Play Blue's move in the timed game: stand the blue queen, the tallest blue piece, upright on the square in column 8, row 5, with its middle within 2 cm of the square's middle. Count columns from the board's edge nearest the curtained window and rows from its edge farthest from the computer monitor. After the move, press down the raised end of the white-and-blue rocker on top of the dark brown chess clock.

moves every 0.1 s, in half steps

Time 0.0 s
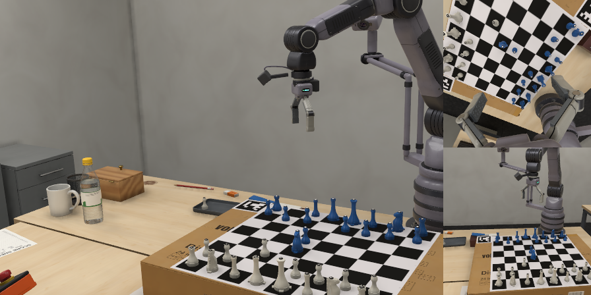C513 R544564556500600501481499598092

R500500500500500500492
R507506504
R518514511500498500485
R531528522
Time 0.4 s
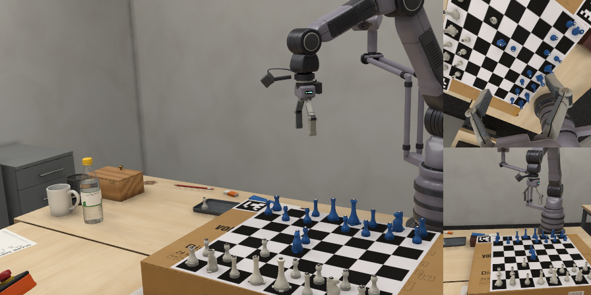C513 R547566557500600501480499598076

R545542532500496500489
R555550541500496500500
R558554544500496500487
R562558545500496500500
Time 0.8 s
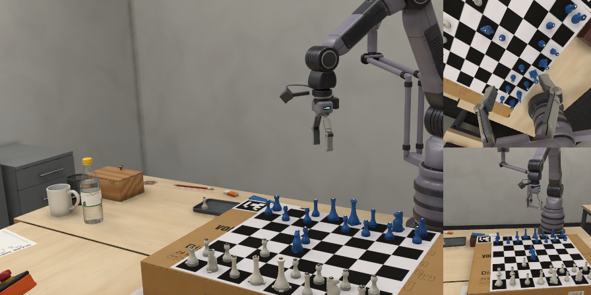C513 R557576565500600501477499597064

R562560543500496500489
R561562543500496500500
R559566542500496500488
R553566538501494498500
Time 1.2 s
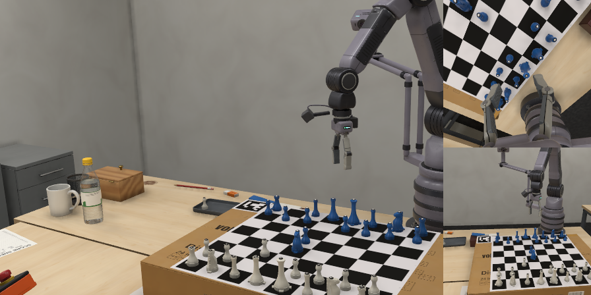C513 R572592575500600500474500596046

R546566534501494498492
R535560525500496500500
R524554517
R514540510500498500500
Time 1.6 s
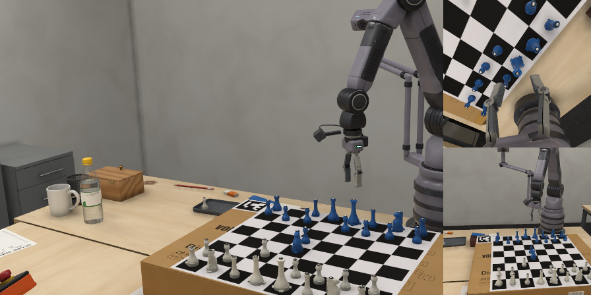C513 R579603580500600500471500596042

R507528504500496500500
R501516502
hold
R500500500
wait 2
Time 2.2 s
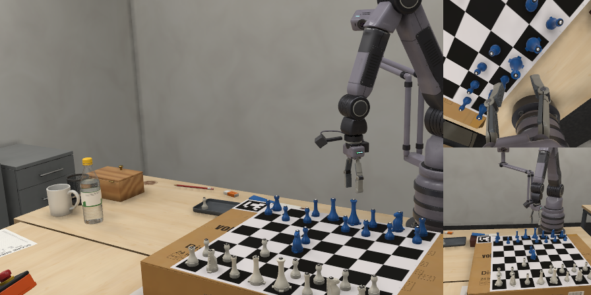C513 R580607581500600500469500595042

R500510500
R500526500
R502538499
R502542499
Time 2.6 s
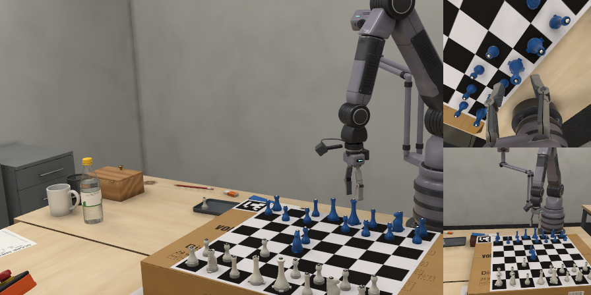C513 R580612581500600500469500595042

R500536500
R500524500
R500514500
hold
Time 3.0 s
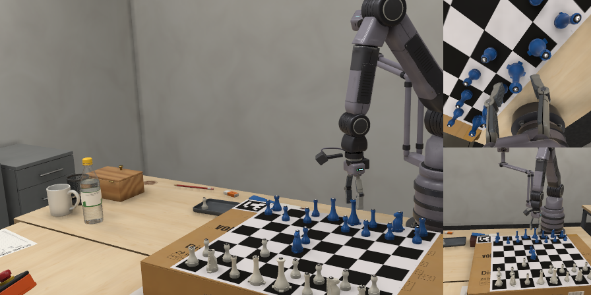C513 R580618581500600500469500595042

hold
R500498500500500500467
hold
hold
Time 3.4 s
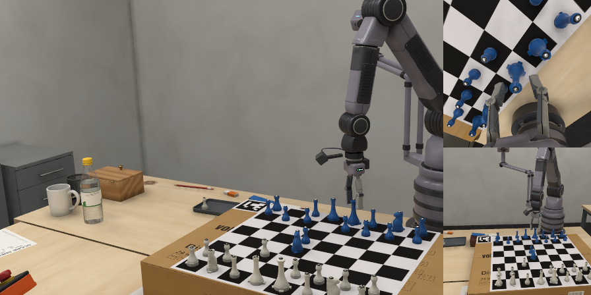C513 R580618581500600500469500595035

hold
hold
hold
hold
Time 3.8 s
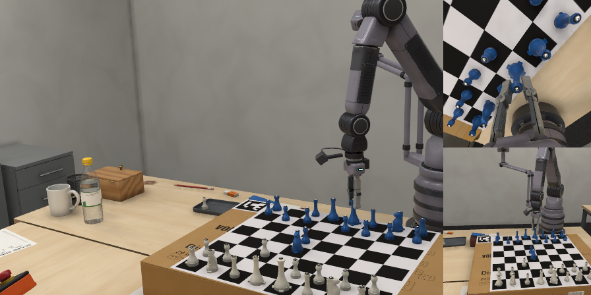C513 R580618581500600500469500595015

hold
hold
R500490500
R500472500
R500450500
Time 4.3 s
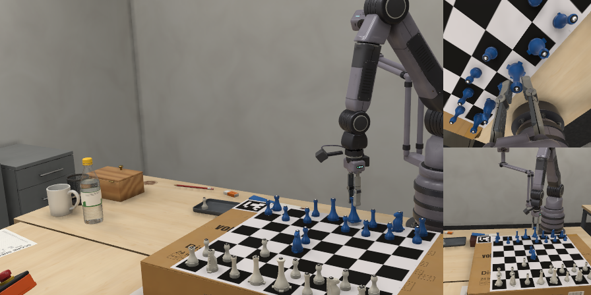C513 R580615581500600500469500595015

R500430500
R500430500
R501448498
R501470498
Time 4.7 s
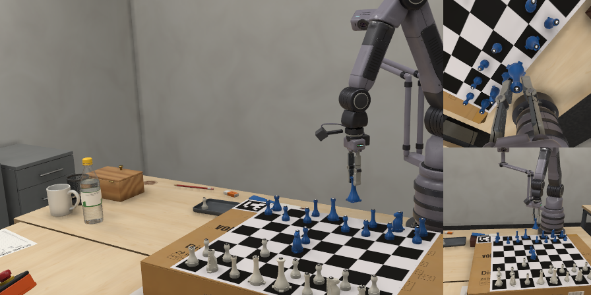C513 R580601580500600500470500595015

R500488500
hold
hold
R498502499
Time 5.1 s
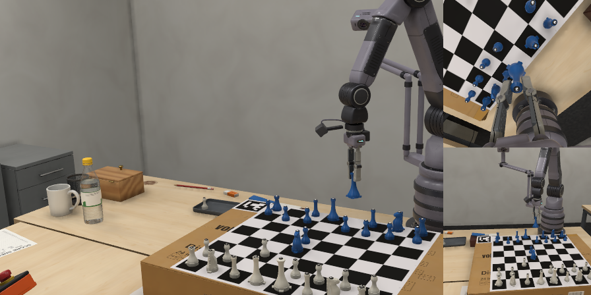C513 R580600580500600500470500595015

R484502497
R466500494
R441498487
R421500484
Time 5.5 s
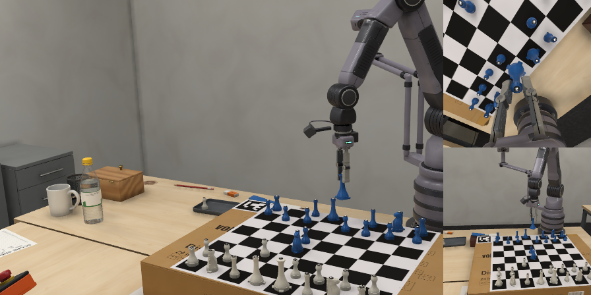C513 R570600578500600500469500595015

R409500482500502500500
R404500480
R402500480
R404500480500502500500
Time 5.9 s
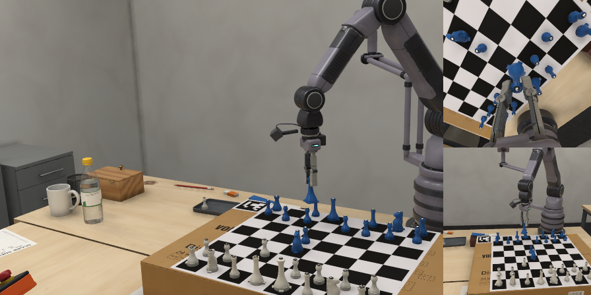C513 R549600574501600500471500596015

R402500480
R402500480499502502500
R404500480
R404502480
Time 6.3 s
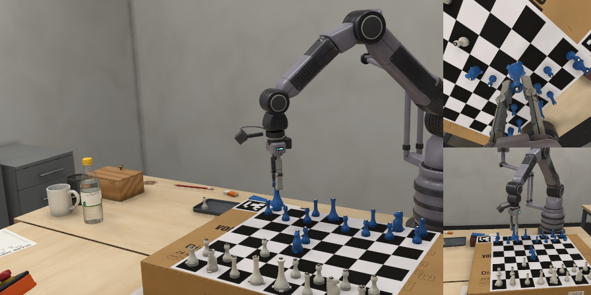C513 R528600570500600500472500596015

R401506482500502500500
R403514482
R413528483499502502500
R427540485
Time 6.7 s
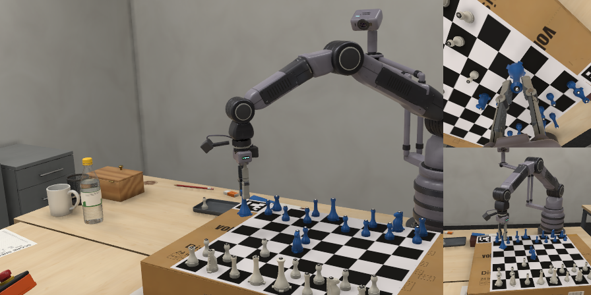C513 R508605567501600500473500596015

R449546489499502502500
R471548494
R487538496
R496526499
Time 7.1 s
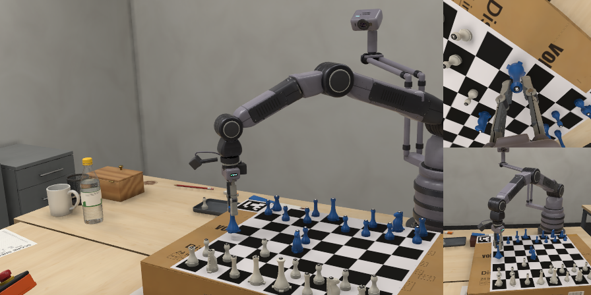C513 R502613565500600500474500597015

hold
R500504500
R500500500500502500500
hold
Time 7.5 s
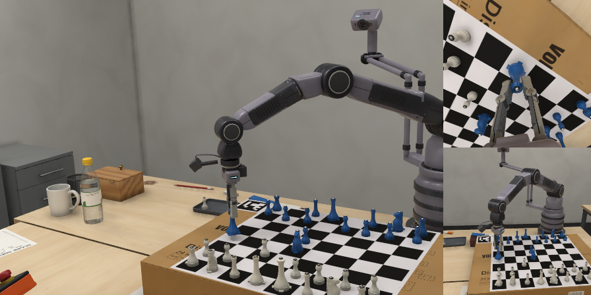C513 R502615565500600500475500597015

hold
R502508501
R503516503
R501518502
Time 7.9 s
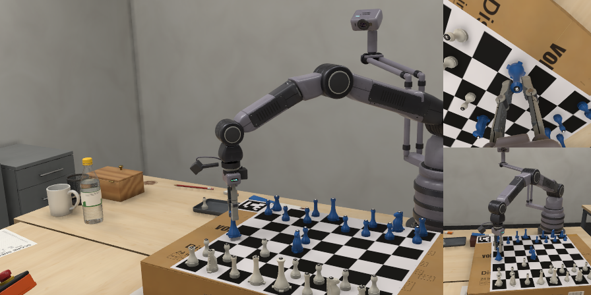C513 R503617566500600500475500597015

R500512500
R500508500
R500504500500500500526
hold
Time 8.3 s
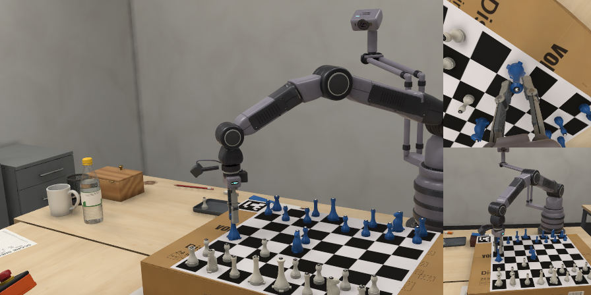C513 R503618566500600500475500597020

hold
hold
hold
hold
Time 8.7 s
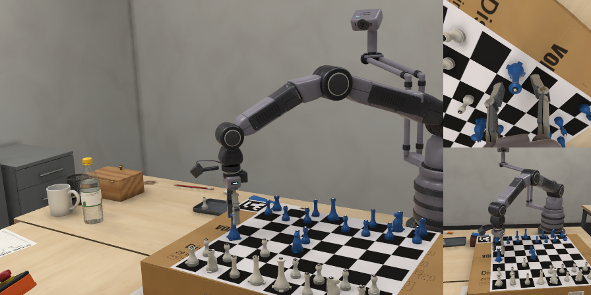C513 R503618566500600500475500597041

hold
hold
R500482500
R501462502
R504444514
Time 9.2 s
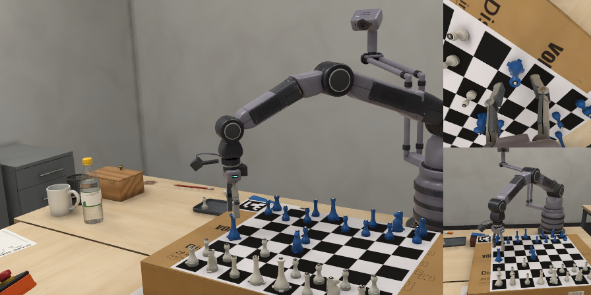C513 R503613566500600500475500597041

R508434531500504500500
R511452562500508500500
R516478588500512500500
R521494600501514498500
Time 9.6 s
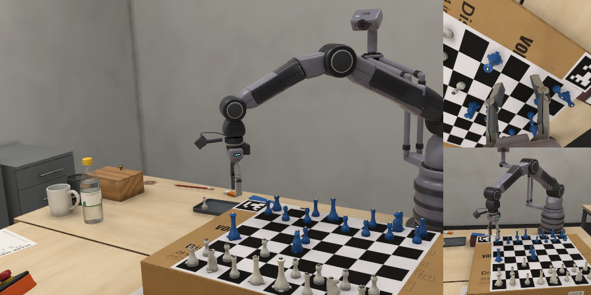C513 R505604579500600500480500598041

R521500602500516500492
R519502601500518500500
R519502601500518500485
R521502602500520500500
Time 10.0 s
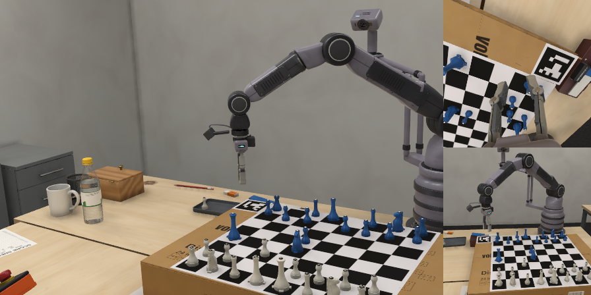C513 R510605604500600500495500600027

R521502600500520500489
R521502602500522500500
R519502601501522498489
R519502601501522498500
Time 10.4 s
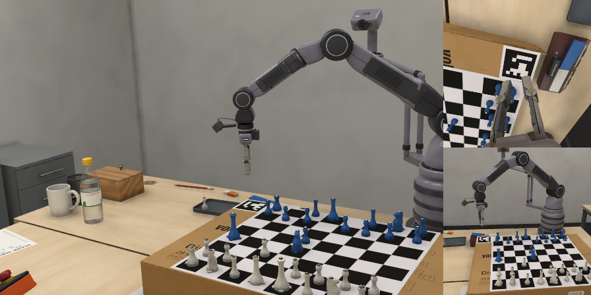C513 R515605626500600499512501599013

R519504599502520501492
R519510599502520501500
R520518597500520500491
R518532595500520500500
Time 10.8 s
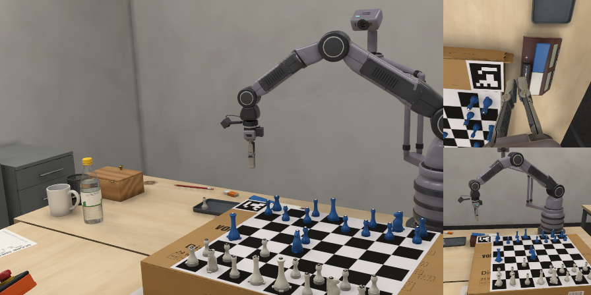C513 R519608648500600500527500596000

R517546586500518500500
R514564567500516500500
R509574546502516501500
R503572524502514501500
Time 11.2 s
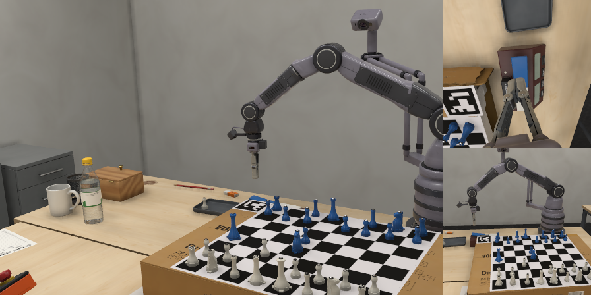C513 R522622661500600500539500592000

R502562507500510500500
R500542500500506500500
R500528500
hold
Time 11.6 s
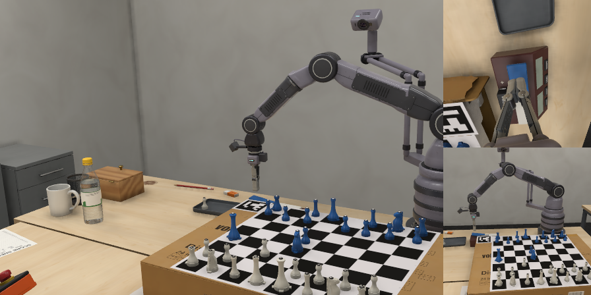C513 R522631661500600500542500591000

R500504500
hold
hold
R502512499
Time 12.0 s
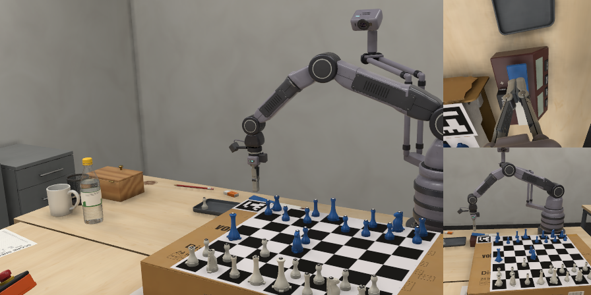C513 R522631661500600500542500591000

R507524498
R504526499
R502522501
R500518500
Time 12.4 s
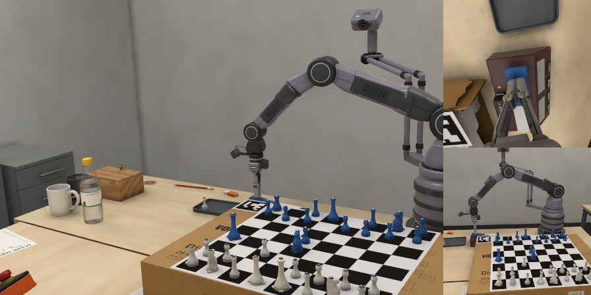C513 R523637661500600500542500591000

R500514500
R500510500
R500504500
R500488500
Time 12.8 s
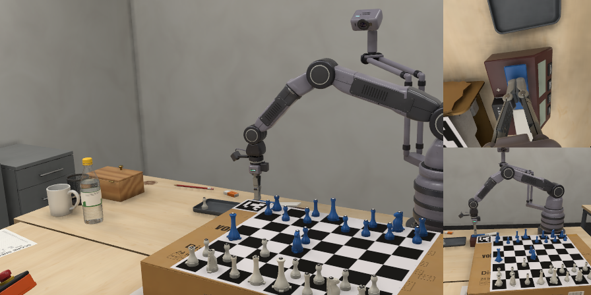C513 R523638661500600500542500591000

R500470500500500500526
R500448500
R500432500500500500540
R501424498500500500540
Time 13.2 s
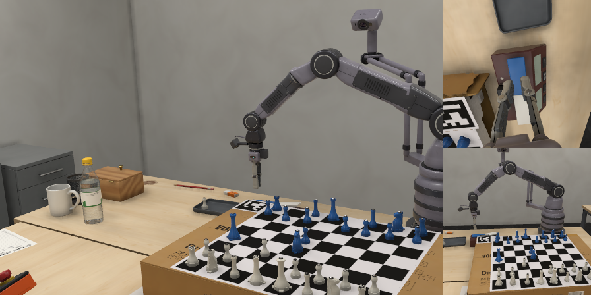C513 R523628661500600500542500591012

R501426498500500500540
R500436500500500500540
R500450500500500500540
R500466500500500500540
